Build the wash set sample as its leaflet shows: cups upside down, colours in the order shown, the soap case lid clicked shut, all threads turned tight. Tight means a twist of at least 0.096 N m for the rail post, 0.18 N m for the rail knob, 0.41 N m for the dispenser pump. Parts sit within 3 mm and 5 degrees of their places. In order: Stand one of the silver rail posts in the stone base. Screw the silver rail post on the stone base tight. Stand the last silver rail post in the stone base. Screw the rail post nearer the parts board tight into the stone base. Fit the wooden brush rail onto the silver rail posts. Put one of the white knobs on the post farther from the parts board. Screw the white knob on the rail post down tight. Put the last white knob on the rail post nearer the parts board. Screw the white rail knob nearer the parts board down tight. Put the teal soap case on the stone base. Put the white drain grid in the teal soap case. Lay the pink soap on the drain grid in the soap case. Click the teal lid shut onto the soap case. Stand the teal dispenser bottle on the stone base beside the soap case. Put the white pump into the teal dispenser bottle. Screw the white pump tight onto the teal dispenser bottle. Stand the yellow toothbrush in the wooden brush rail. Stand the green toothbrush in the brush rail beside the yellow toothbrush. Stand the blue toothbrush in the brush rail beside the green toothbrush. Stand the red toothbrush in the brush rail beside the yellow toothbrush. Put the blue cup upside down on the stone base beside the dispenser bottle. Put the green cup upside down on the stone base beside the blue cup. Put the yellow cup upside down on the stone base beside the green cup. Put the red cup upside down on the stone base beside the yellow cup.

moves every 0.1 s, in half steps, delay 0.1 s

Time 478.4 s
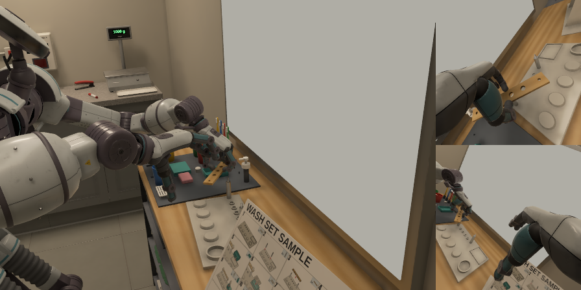C521 R476606473534588532565453560119t521486652i530630654m506630655e353581369 L489662589499600498405499531015t525467634i527419635m509444579e387641677

L531500444503462499500
L529500443503464499500
L528502445503464499500
L528504447503464499500e551510433
L525506455503468499500e545506440
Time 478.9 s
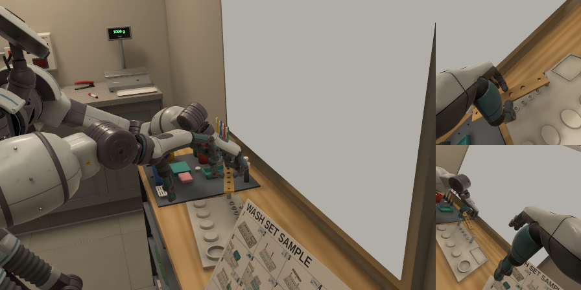C521 R476606473534588532565453560119t521486652i530630654m506630655e353581369 L497662574499600499400499496015t525467634i527419635m509444579e402647659

L520512463503476499500
L511522476500486500500
L504528489500492500500
L501522498
hold
